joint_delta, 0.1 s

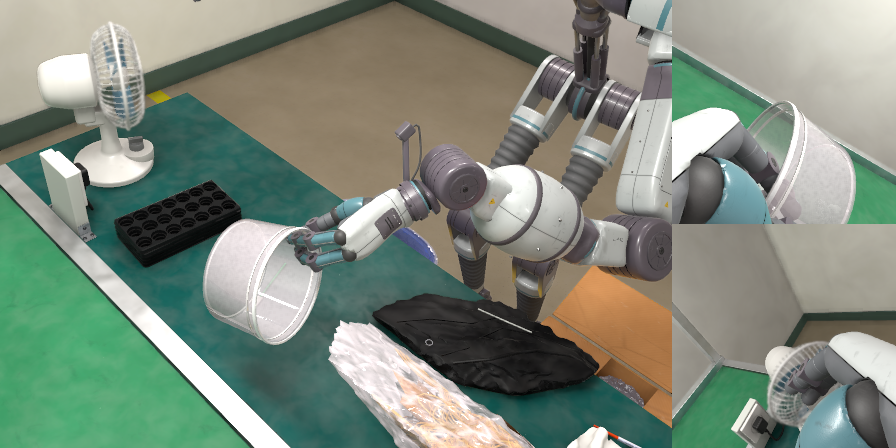R joints 21 112 16 132 -124 66 -19, 683 -406 423, 74 32 -60, 24 -95 -20, 119, tips 21 -14 152, 30 130 154, 6 130 155. L joints 67 19 -30 101 25 -59 85, 886 -9 208, 33 -79 -51, -91 -41 5, 0, tips 22 -48 153, 31 -68 155, 5 -66 154. Torso joints 399. Camera 1494 545 961, -59 -47 -66, -67 74 6

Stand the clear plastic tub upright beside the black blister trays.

R499501500500500500501500 L504529470522532538434500t501490497i499509497m501503498
